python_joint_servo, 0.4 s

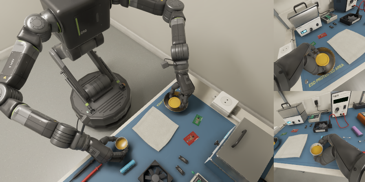R joints 67 59 -59 83 -84 37 -144, 638 -277 21, 10 74 -67, 98 -17 -4, 40, tips 15 20 124, 23 76 125, 6 74 125, -10 43 56, -22 42 51. L joints 92 27 -84 77 68 -51 53, 666 44 27, -4 -33 -94, -99 14 0, 32, tips 14 -15 124, 15 -79 125, 6 -45 63, -10 -43 56, -22 -42 50. Torso joints 176. Camera 856 -394 748, -41 40 -82, 70 71 0
right.servo_j([1.166, 1.027, -1.029, 1.449, -1.464, 0.641, -2.520])
right.gripper.move(0.040)
right.move_thumb(0.015, 0.020, 0.124)
right.move_index(0.023, 0.076, 0.125)
right.move_middle(0.006, 0.074, 0.125)
right.move_ring(-0.010, 0.043, 0.056)
right.move_little(-0.022, 0.042, 0.051)
left.servo_j([1.611, 0.470, -1.471, 1.336, 1.188, -0.899, 0.924])
left.gripper.move(0.032)
left.move_thumb(0.014, -0.015, 0.124)
left.move_index(0.015, -0.079, 0.125)
left.move_middle(0.006, -0.045, 0.063)
left.move_ring(-0.010, -0.043, 0.056)
left.move_little(-0.022, -0.042, 0.050)
torso.move(0.176)

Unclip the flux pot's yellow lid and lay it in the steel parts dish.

right.gripper.move(0.042)
right.move_thumb(0.015, 0.018, 0.124)
right.move_index(0.024, 0.078, 0.125)
right.move_middle(0.005, 0.075, 0.125)
right.move_ring(-0.011, 0.043, 0.055)
right.move_little(-0.022, 0.042, 0.050)
left.gripper.move(0.033)
left.move_thumb(0.014, -0.014, 0.124)
left.move_index(0.015, -0.081, 0.126)
left.move_middle(0.006, -0.044, 0.063)
left.move_ring(-0.010, -0.042, 0.056)
left.move_little(-0.021, -0.041, 0.051)
